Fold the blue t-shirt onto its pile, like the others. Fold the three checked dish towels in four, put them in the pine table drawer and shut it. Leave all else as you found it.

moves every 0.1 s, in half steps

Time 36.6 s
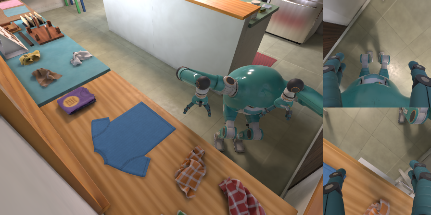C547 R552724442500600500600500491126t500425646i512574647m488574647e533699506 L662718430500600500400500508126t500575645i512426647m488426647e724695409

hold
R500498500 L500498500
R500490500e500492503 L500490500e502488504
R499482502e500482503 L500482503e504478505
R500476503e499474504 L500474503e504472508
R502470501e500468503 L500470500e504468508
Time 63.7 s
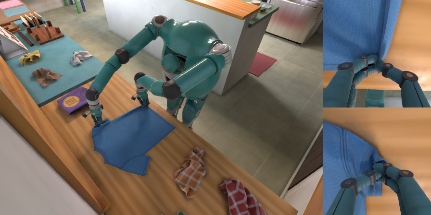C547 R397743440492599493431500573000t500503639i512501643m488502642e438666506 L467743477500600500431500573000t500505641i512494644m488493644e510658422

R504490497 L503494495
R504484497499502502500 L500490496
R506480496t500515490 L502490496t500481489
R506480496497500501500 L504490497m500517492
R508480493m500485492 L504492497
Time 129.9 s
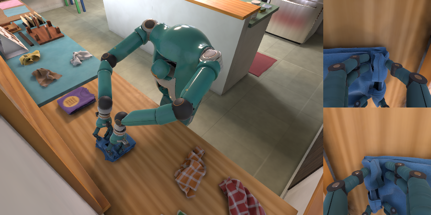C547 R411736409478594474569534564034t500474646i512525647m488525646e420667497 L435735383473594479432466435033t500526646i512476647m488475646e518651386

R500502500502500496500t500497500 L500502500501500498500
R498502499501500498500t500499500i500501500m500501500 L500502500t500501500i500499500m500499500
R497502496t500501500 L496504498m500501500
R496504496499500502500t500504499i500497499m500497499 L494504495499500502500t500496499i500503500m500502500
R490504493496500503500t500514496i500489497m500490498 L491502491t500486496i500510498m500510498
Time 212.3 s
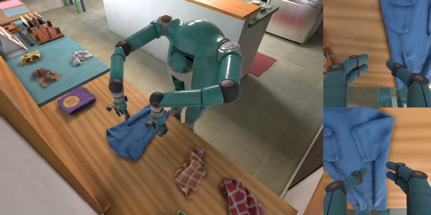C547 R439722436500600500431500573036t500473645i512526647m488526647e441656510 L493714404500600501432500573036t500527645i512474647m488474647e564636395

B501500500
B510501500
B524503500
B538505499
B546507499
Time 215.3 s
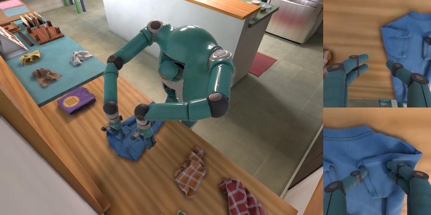C547 R432742417500600500431500573039t500471645i512528647m488528647e431666490 L478714386500600500432500573036t500527645i512474647m488474647e549636376

hold
R500502500 L500500500
Rt500507499i500494499m500494499
Rt500514496i500489497m500489497
R501502498t500519494i500485496m500485496
Ri500488497m500488497
R501500498t500505499i500494499m500494499
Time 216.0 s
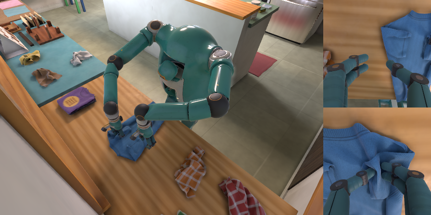C547 R432742417500600500431500573009t500489640i512515643m488514643e431667490 L478714386500600500432500573036t500527645i512474647m488474647e549636376

R501500498t500499502i500499501m500498501
R504500497t500495503i500502502m500502502
R505500496t500493503i500505502m500505502
R505500496t500492503i500506502m500506502
R505502496t500495503i500503502m500503502
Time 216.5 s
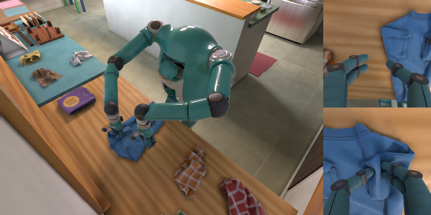C547 R433742416500600500431500573017t500483644i512517645m488517645e431667489 L478714386500600500432500573036t500527645i512474647m488474647e549636376

R505502496t500503500i500498500m500497500
R504502497t500512496i500491497m500490497
R504502497t500521491i500483494m500483494
R503502495t500523488i500481492m500480492
R503500495t500518491i500485494m500484493
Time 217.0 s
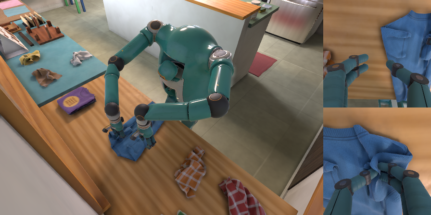C547 R434742415500600500431500573000t500493641i512508643m488509644e432667488 L478714386500600500432500573036t500527645i512474647m488474647e549636376

R505500496i500486494
Rt500518490i500485494m500484493
R504502497t500519489m500483492
R504502497i500484493m500482492
hold
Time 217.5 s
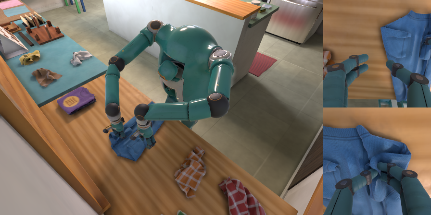C547 R435742415500600500431500573000t500493642i512507644m488508644e433667487 L478714386500600500432500573036t500527645i512474647m488474647e549636376

R501500498t500520488i500484492
hold
R501502498i500483492
hold
hold
Rm500483491
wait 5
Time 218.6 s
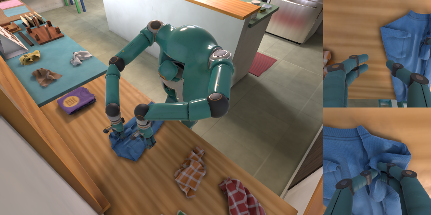C547 R435742414500600500431500573000t500494642i512507644m488507644e434667487 L478714386500600500432500573036t500527645i512474647m488474647e549636376

R505492496
R508484493
R510480490
R507480490501500498500
R507480490
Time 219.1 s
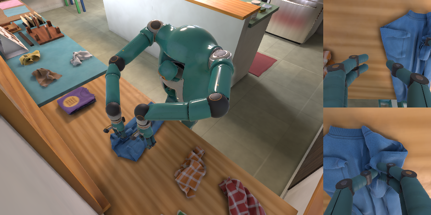C547 R437738412500600500431500573000t500494642i512507644m488507644e434665485 L478714386500600500432500573036t500527645i512474647m488474647e549636376

R508482493
R505490496
hold
hold
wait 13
R498506504
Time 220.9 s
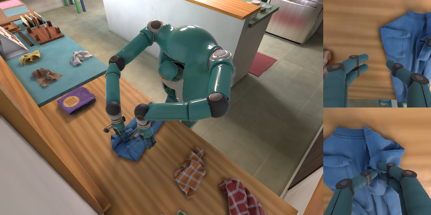C547 R438736411501600500431500573000t500494642i512507644m488507644e435664484 L478714386500600500432500573036t500527645i512474647m488474647e549636376

R494514506
R492518507
R492518507
R493516508
R494514506
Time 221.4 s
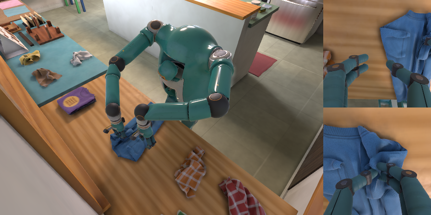C547 R436741413501600500431500573000t500494642i512507644m488507644e434666486 L478714386500600500432500573036t500527645i512474647m488474647e549636376

R494510506m500483492
R494506506i500484492
R494504506t500520489
R495502504t500518490i500486493m500486493
R495502504t500513494i500490496m500490495
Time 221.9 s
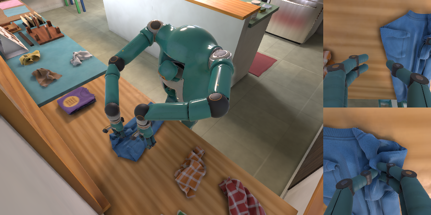C547 R434742415500600500431500573000t500493642i512507644m488507644e433666487 L478714386500600500432500573036t500527645i512474647m488474647e549636376

R495502504t500510495i500492497m500492496
R495502504t500506498i500496499m500495498
R494502506t500496501i500503501m500503501
R494502506t500490503i500509502m500509502
R494502506t500490503i500509502m500509502
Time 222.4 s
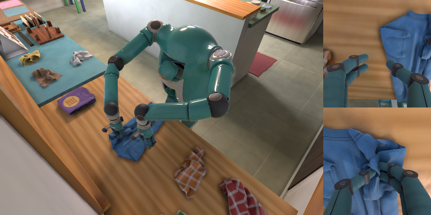C547 R433742416501600500431500573007t500488644i512512646m488512646e432666488 L478714386500600500432500573036t500527645i512474647m488474647e549636376

R495500504t500488503i500511502m500510502
R495500504t500490502i500509501m500507501
R497502505t500490501i500510501m500508501
R498502504t500492500i500509500m500507500
R496502503t500493500i500509501m500508500
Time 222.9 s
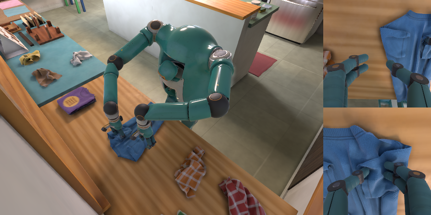C547 R432742417501600500431500573031t500474646i512523646m488522647e431666489 L478714386500600500432500573036t500527645i512474647m488474647e549636376

R495502504t500493499i500509500m500509499
R495502504i500508500m500508500
R496502503t500495500i500508500m500508500
R496502503t500499500i500503500m500503500
R496502503t500511498i500492499m500492499
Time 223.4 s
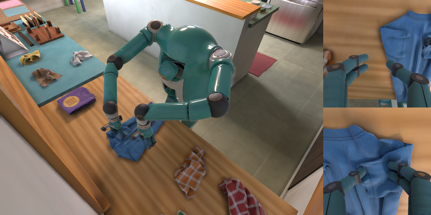C547 R431742418501600500431500573044t500469645i512530646m488529646e430666490 L478714386500600500432500573036t500527645i512474647m488474647e549636376

Rt500520495i500484497m500484497
R499500502t500521493i500483496m500484496
R499500502t500508497i500493498m500493498
Rt500491503i500507502m500507502
Rt500481506i500516504m500515504
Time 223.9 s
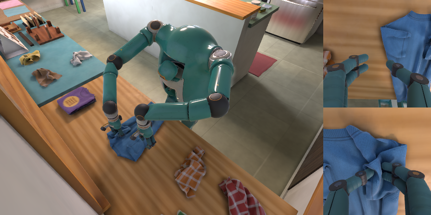C547 R431742419501600500431500573021t500482642i512519644m488519644e430666491 L478714386500600500432500573036t500527645i512474647m488474647e549636376

Rt500483504m500514503
Rt500490502i500510502
Rt500495501i500507501m500506501
Rt500496501m500505501
Ri500505500
R500496500m500504500
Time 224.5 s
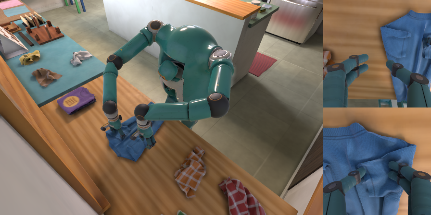C547 R431742418500600500431500573047t500467646i512532647m488531647e430666491 L478714386500600500432500573036t500527645i512474647m488474647e549636376

R500490500
R500480500t500499500
R501472498t500502499i500499500m500499500
R501468498t500508498i500495499m500494499
R501470498t500514497i500489498m500489498
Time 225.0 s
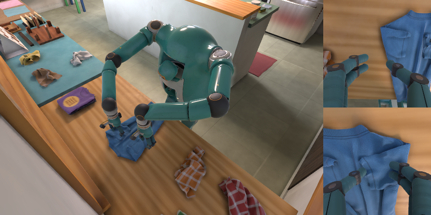C547 R431735418500600500431500573042t500471645i512531646m488530646e429663491 L478714386500600500432500573036t500527645i512474647m488474647e549636376

R502472496t500501500i500499500m500499500
R503476495t500506499i500494499m500494499
R504478493t500495502i500501501m500501501
R505478491t500498501i500498501m500499501
R506478489t500501500m500499500
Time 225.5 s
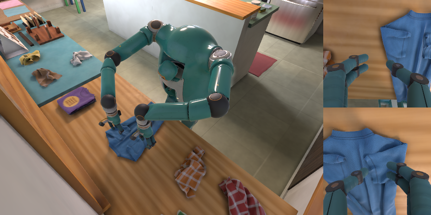C547 R432729416501600500431500573036t500473645i512527646m488527646e428660490 L478714386500600500432500573036t500527645i512474647m488474647e549636376

R505480491t500499500m500499500
R503488495
hold
hold
hold
R502514501
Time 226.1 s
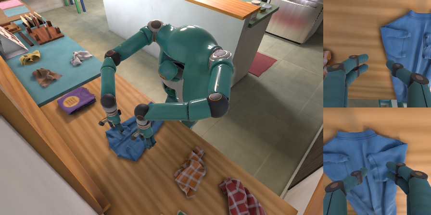C547 R433727415501600500431500573036t500473645i512526647m488526646e429658489 L478714386500600500432500573036t500527645i512474647m488474647e549636376

R503530499
R503538499
R503536499
R504534502
R504530502
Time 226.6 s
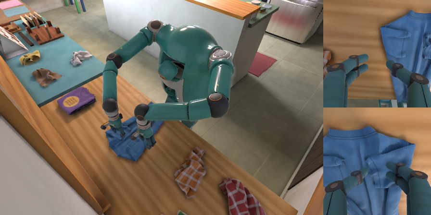C547 R434735415501600500431500573036t500473645i512526647m488526646e431663488 L478714386500600500432500573036t500527645i512474647m488474647e549636376

R503526499
R503524499
R503516499
R501510498
hold
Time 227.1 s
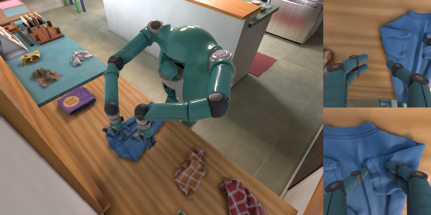C547 R434741415501600500431500573036t500473645i512526647m488526646e432666487 L478714386500600500432500573036t500527645i512474647m488474647e549636376

hold
Rt500502500i500498500m500498500
R500500500t500509498i500493498m500494499
Rt500518494i500486496m500486496
Rt500522492i500482495m500483495
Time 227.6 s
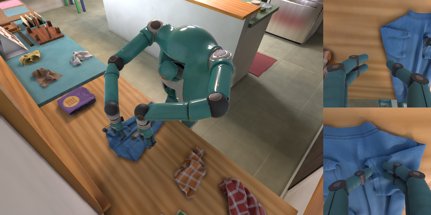C547 R434741415501600500431500573014t500485642i512516644m488517644e432666487 L478714386500600500432500573036t500527645i512474647m488474647e549636376

Rt500513496i500488497m500488497
Rt500503501i500495500m500496500
R501502498t500497503i500500501
Rt500494503i500504502m500504502
R503500499t500490504i500508503m500508503
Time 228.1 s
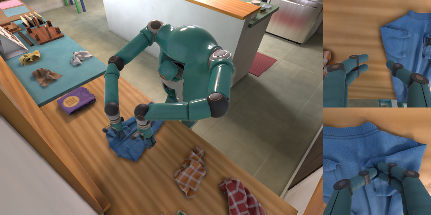C547 R434741415501600500431500573004t500490642i512510644m488511644e433666487 L478714386500600500432500573036t500527645i512474647m488474647e549636376

Rt500488504i500511503m500510503
Rt500490503
hold
Rt500499501i500501501m500500501
Rt500504499i500498500m500498500
R501500498t500510497i500493498m500493498
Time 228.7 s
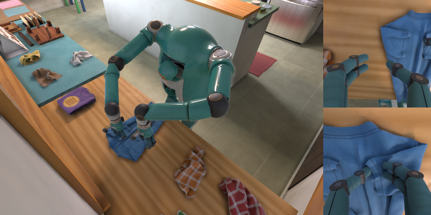C547 R435741415501600500431500573022t500480645i512519647m488519647e433666487 L478714386500600500432500573036t500527645i512474647m488474647e549636376

Rt500515494i500489496m500489496
Rt500508497i500493498m500493498
Rt500503500m500497500
Rt500498502i500500501m500501501
R501502498t500499502i500500501m500500501
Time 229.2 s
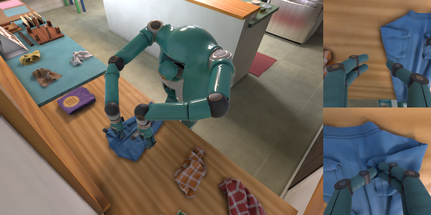C547 R435741415501600500431500573004t500490643i512511644m488511645e433666487 L478714386500600500432500573036t500527645i512474647m488474647e549636376

Rt500500501i500499501
Rt500500501i500500501
Rt500501500i500499500m500499500
R503500499t500502500i500498500m500498500
Rt500503499i500497499
Rt500507497i500494498m500494498
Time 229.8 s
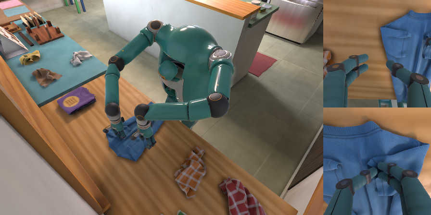C547 R435741414501600500431500573000t500492643i512509645m488509645e433666487 L478714386500600500432500573036t500527645i512474647m488474647e549636376

Rt500512494i500490496m500490496
Rt500516491i500487494m500486494
R501500498t500516491i500486494m500486494
Rt500517490i500485493m500485493
Rt500517490i500485493m500485493
Rt500517489i500485492m500485492
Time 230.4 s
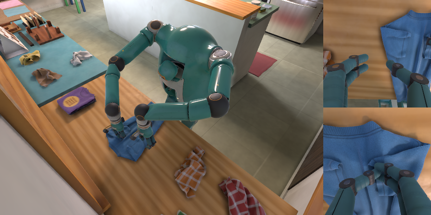C547 R435741414501600500431500573000t500500640i512502643m488502643e433666486 L478714386500600500432500573036t500527645i512474647m488474647e549636376

Rt500517489i500485492m500485492
Rt500517489i500485492
hold
Rt500517489m500484492
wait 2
R501496498i500485492
R505490496
R507488492t500517489
R507488492499500502500
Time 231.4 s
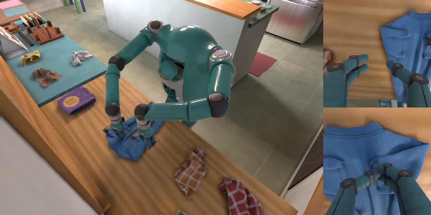C547 R436739413501600500431500573000t500501640i512501643m488502644e434665486 L478714386500600500432500573036t500527645i512474647m488474647e549636376

R506490494
R505490496
R504494497m500484491
hold
hold
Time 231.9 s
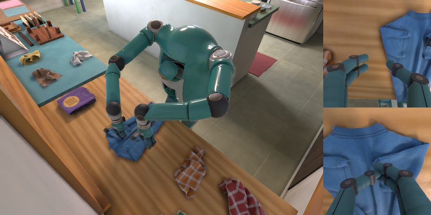C547 R437738412500600500431500573000t500501640i512501643m488502644e434664485 L478714386500600500432500573036t500527645i512474647m488474647e549636376

R496498503
R492496507t500510494i500491496m500490495
R491496509t500496501i500503500m500502500
R491498509t500487505i500510503m500509503
R492498507t500484505i500513503m500513503
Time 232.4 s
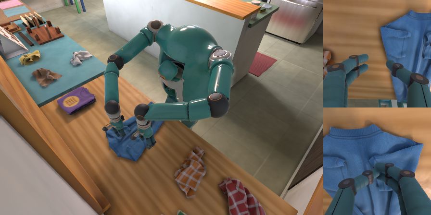C547 R435737414500600500431500573000t500494643i512507645m488507645e432663487 L478714386500600500432500573036t500527645i512474647m488474647e549636376

R491496509t500488504i500509502m500509502
R491496509t500490501i500509501m500509501
R491496509t500496500i500504500m500504500
R493496508t500494500i500507500m500506500
R492496507i500504500
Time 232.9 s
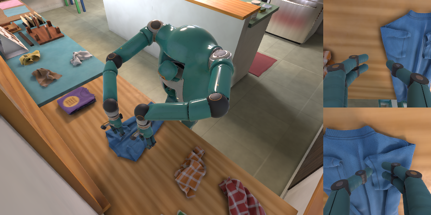C547 R433736416500600500431500573020t500481645i512518646m488518647e430663489 L478714386500600500432500573036t500527645i512474647m488474647e549636376

R491496509t500494500i500506500m500506500
R491496509
R491496509t500495500i500505500m500506500
R492496507t500496500i500504500
R492496507t500495500i500505500m500505500
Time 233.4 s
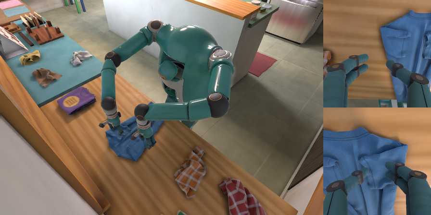C547 R430734418500600500431500573034t500474645i512525646m488525647e428662491 L478714386500600500432500573036t500527645i512474647m488474647e549636376

R492496507
hold
R499500502
hold
hold
R496498498500514500500
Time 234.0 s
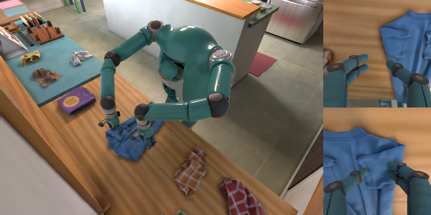C547 R430734419500600500431500573040t500471645i512528646m488528647e427662492 L478714386500600500432500573036t500527645i512474647m488474647e549636376

R494498494501530498500
R493496492501536498500
R495498493502536501500
R495498493502536501500
R494498494500536500500i500501500
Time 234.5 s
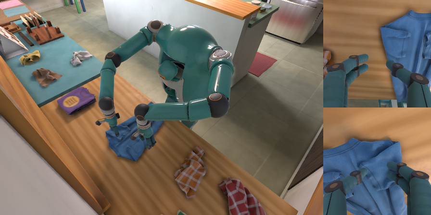C547 R428734418500600501454500589040t500471645i512528646m488528647e429662490 L478714386500600500432500573036t500527645i512474647m488474647e549636376

R494498494500536500500
R494498494500534500500
R496498495500534500500
R496498495500536500500
R496500495500536500500
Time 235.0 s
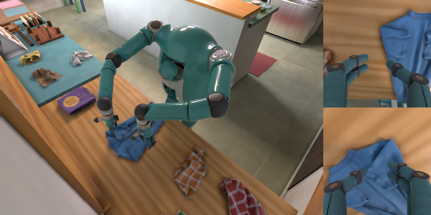C547 R427733416500600500486500599040t500471645i512528646m488528647e430662489 L478714386500600500432500573036t500527645i512474647m488474647e549636376

R496500495500534500500
R496500495500534500500
R497498496500536500500t500499500m500501500
R497498496502536501500
R497500496502534501500
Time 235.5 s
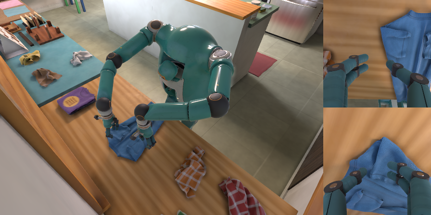C547 R425733415500600500523500597041t500470645i512529646m488528647e431662488 L478714386500600500432500573036t500527645i512474647m488474647e549636376

R497500496500534500500
R496500498500536500500e503510499
R496500498500536500500
R499502497500536500500
R499500497500534500500
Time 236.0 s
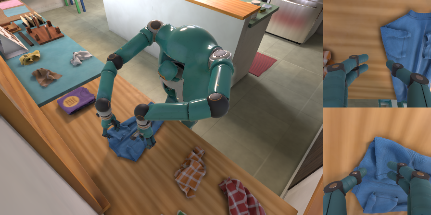C547 R425733414500600500554500584041t500470645i512529646m488529647e431663488 L478714386500600500432500573036t500527645i512474647m488474647e549636376

R500500500500532500500
R500504500500520500500
R498510499
R498516499
R498520499500500500500
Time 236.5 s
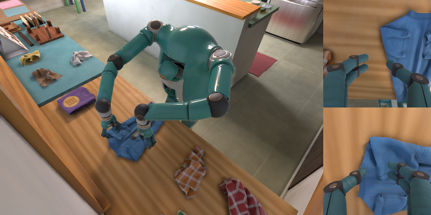C547 R425734414500600500566500575041t500470645i512529646m488529647e432664487 L478714386500600500432500573036t500527645i512474647m488474647e549636376

R500522500
R500520500
R500518500
R500512500
R500506500
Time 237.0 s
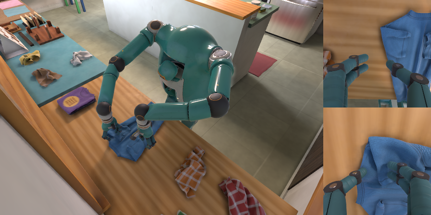C547 R424740414500600500566500575041t500470645i512529646m488529647e434667486 L478714386500600500432500573036t500527645i512474647m488474647e549636376

R500502500
hold
Rm500499500
Rt500505499i500496499m500495499
R500500500t500503500i500497500m500496500
Rt500506499i500495499m500495499
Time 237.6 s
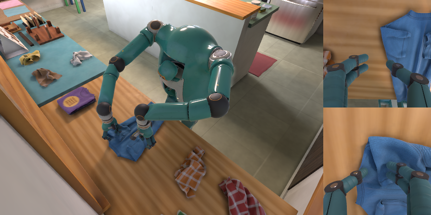C547 R425740414500600500566500575036t500473645i512526646m488526646e434667486 L478714386500600500432500573036t500527645i512474647m488474647e549636376

R502502501t500516495i500488497m500488497
Rt500504500i500497500m500497500
Rt500496502i500503501m500503501
Rt500493503i500504502m500504502
Rt500497501
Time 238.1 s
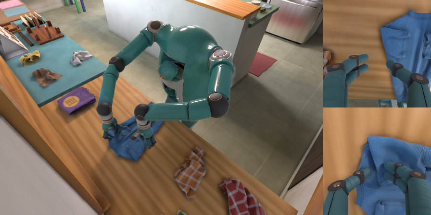C547 R425740414500600500566500575029t500476645i512523646m488522646e434667487 L478714386500600500432500573036t500527645i512474647m488474647e549636376

Rt500502500i500497500m500498500
R501500503t500510497i500493498m500493498
R503500504t500520493i500485496m500485495
Rt500528486i500479492m500478491
R504500502t500520491i500483494m500482494
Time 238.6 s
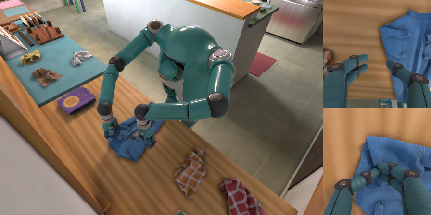C547 R425740415500600500566500575000t500499636i512506641m488506641e433667487 L478714386500600500432500573036t500527645i512474647m488474647e549636376

Rt500489506i500506503m500507504
R502500501t500484509i500510505
R502500501t500487507i500508504m500508504
R503500504t500495503i500503502
hold
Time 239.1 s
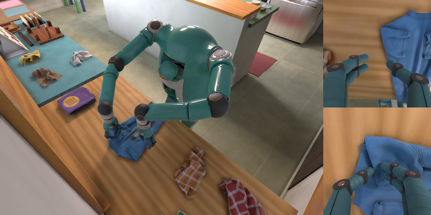C547 R426740415500600500566500575013t500485645i512515646m488514646e433667488 L478714386500600500432500573036t500527645i512474647m488474647e549636376

R500500500
hold
Rt500503499i500499500m500499500
R502500501t500512495i500492497m500492497
Rt500520491i500485494m500485494
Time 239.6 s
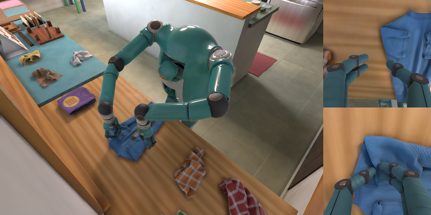C547 R426740415500600500566500575001t500492643i512510645m488510645e432667488 L478714386500600500432500573036t500527645i512474647m488474647e549636376

Rt500520490i500484493m500484493
Rt500510495i500490496m500490496
Rt500510495i500488496m500491497
Rt500506498i500493498m500493498
Rt500513492i500487494m500487494
R502500501t500516490i500485492m500485493
Rt500516490
